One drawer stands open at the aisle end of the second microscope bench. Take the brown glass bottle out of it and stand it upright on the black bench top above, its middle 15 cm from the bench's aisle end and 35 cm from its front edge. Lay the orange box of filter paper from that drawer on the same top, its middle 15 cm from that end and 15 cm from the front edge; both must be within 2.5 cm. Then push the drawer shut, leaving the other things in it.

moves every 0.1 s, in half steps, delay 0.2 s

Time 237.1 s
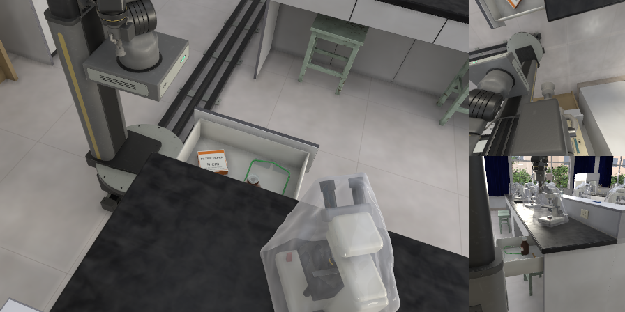C552 R444649445500600500470500405040e429591531

hold
R511506497
R530516493499500499500
R552530488497500497500
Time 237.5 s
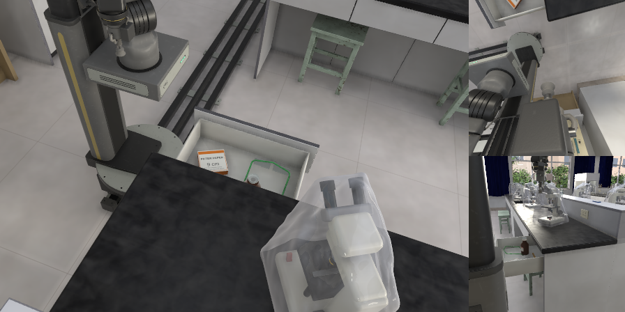C552 R444650445500600500470500405040e429591530

R574542484496500496500
R587550480496500496500
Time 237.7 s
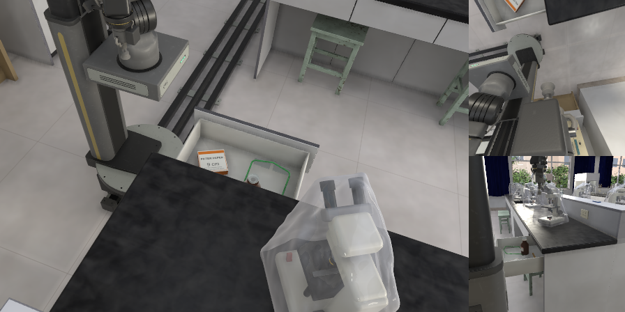C552 R450653444501600499470499405040e430591528

R592552480494500494500
R594552478493500493500
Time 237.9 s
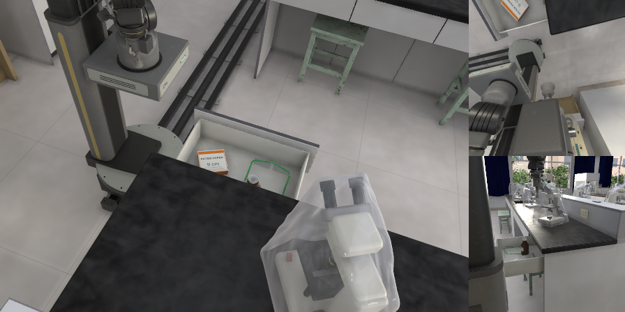C552 R460658441502600498470498405040e434591524

R595554480493500493500
R594554478493500493500
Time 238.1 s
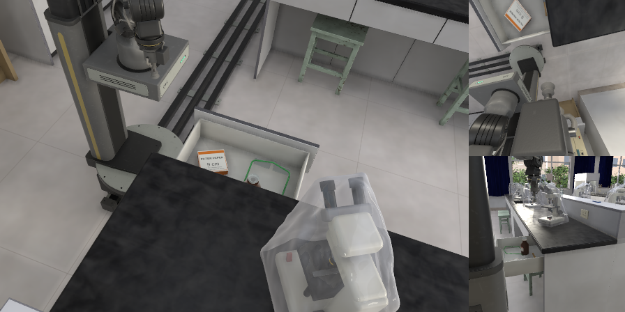C552 R470664439505600495470497405040e438591520

R594554478493500493500
R594554478493500493500
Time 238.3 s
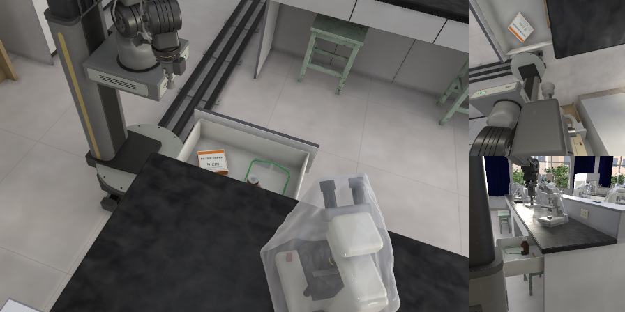C552 R480670437507600493470495405040e443592515

R594556478493500493500
R591558478493500493500
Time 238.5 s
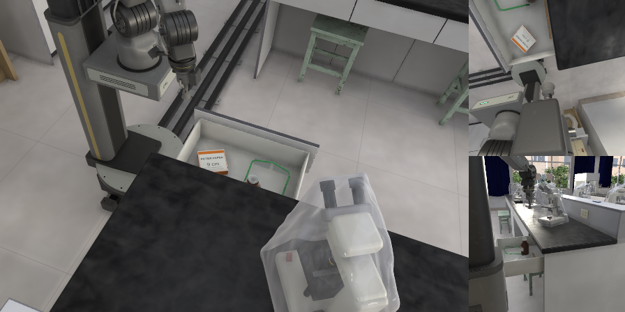C552 R490676434509599491470494405040e449593510

R589560477493500493500
R588564478493500493500
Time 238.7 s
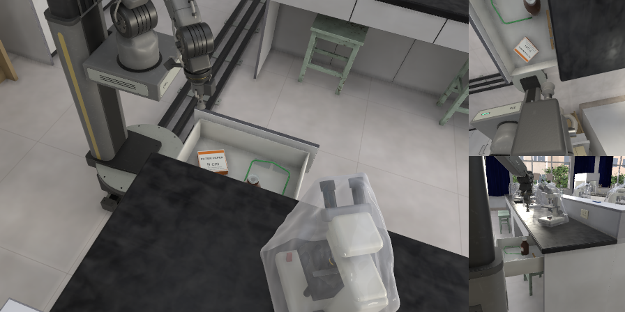C552 R501683432511599489470493405040e455596506

R585566478493500493500
R582570478493500493500
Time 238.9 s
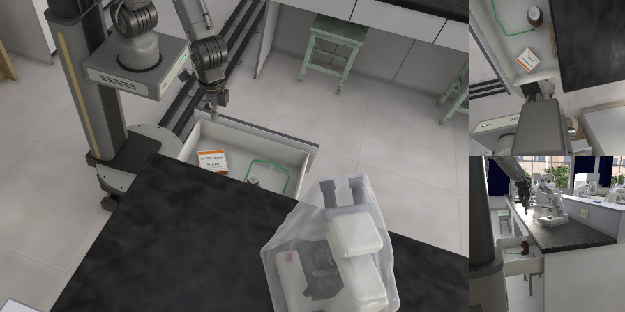C552 R510690430514598487469491405040e462600501

R578574477494500494500
R572578477494500494500
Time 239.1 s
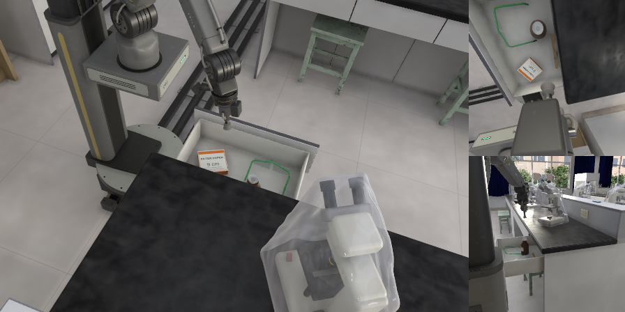C552 R520697427516597484469490405040e468604496

R567584477
R553584479
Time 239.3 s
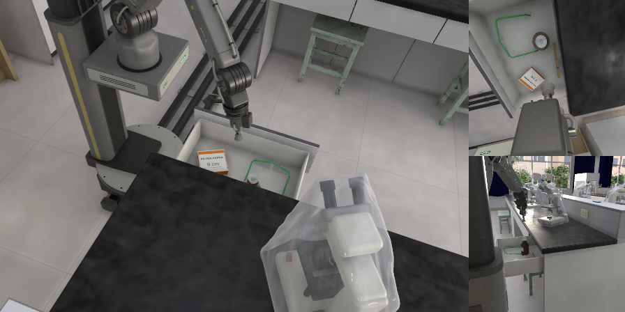C552 R528706425517597483469489406040e475610492

R537580483
R520564489
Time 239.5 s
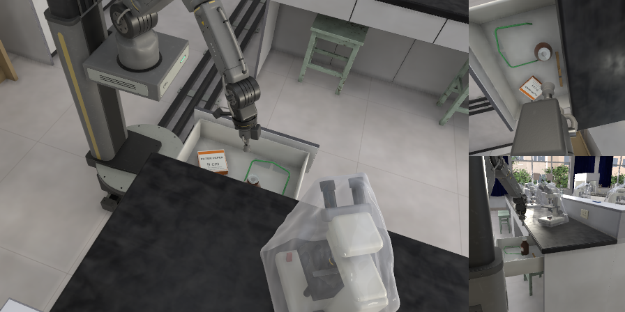C552 R534716423518597483469489406040e481617487

R509548492
R503526494
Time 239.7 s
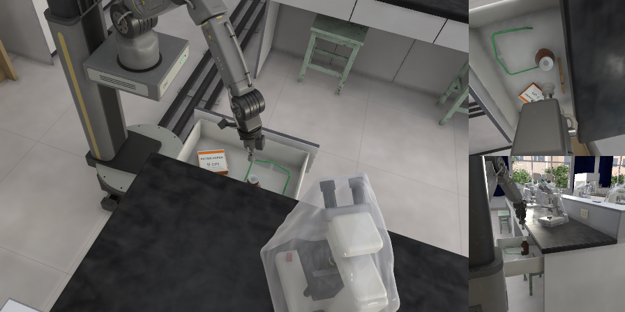C552 R536723422518597482469489406040e484622485

R501510499
hold
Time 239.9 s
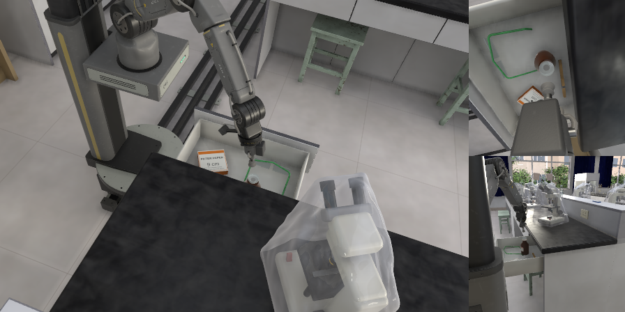C552 R537726421518597482469488406040e485624483

R500500500
R500500500500500500460
R503510497
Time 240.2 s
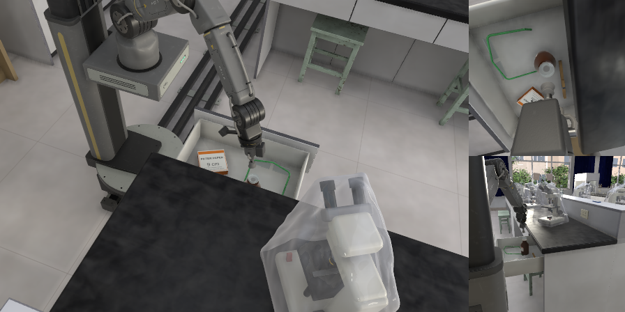C552 R537727421518597482469488406040e485624483

R507524496
R509534494
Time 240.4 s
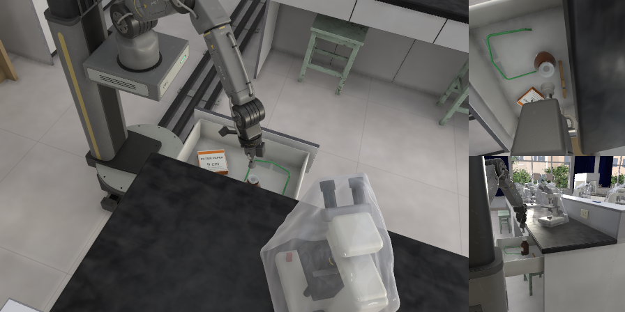C552 R537727421518597482469488406040e486625483

R510536493
R507536493
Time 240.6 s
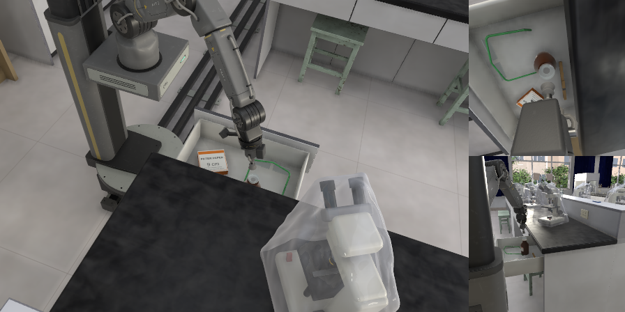C552 R538730420518597482469488406000e487628481

R507532493
R506528494
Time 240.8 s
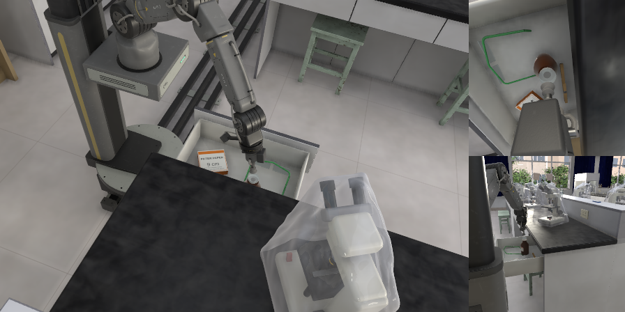C552 R539734419518597482469488406000e488631480

R504524496
R503518497
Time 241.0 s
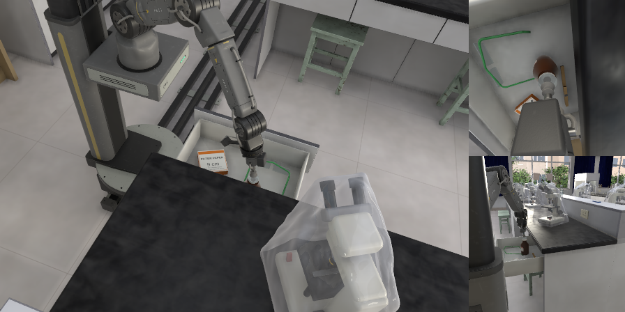C552 R540738419518597482469488406000e489633479

R501514499
R501512499
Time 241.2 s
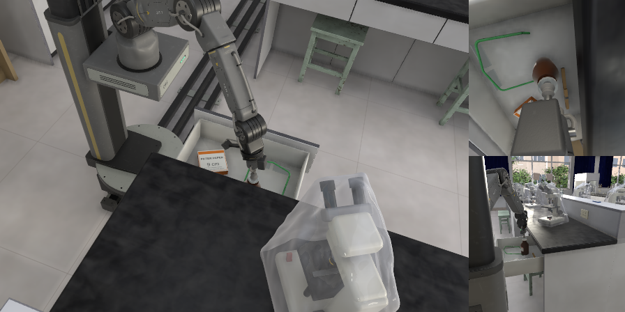C552 R540740418518597482469488406000e490635478

hold
hold
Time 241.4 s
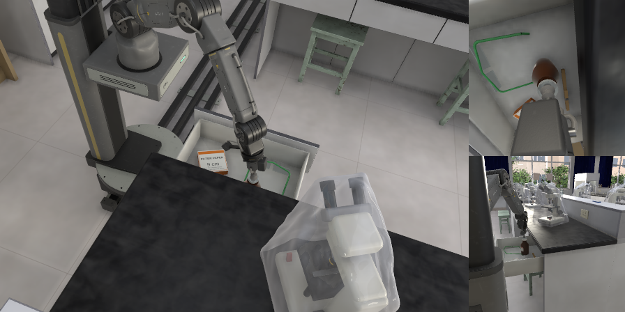C552 R540740418518597482469488406000e490635478

R499506501
R499496501
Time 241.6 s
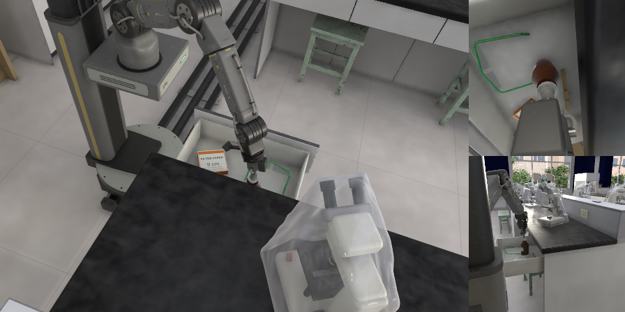C552 R541741418518597482469489406000e490636478

R499484501499500499500
R499464501
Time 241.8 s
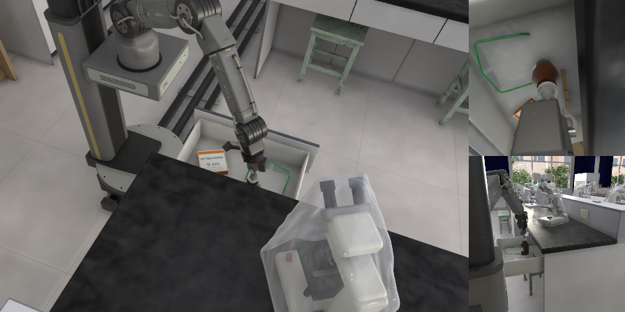C552 R541741418518597482469489406000e490635478

R500446500
R501428501
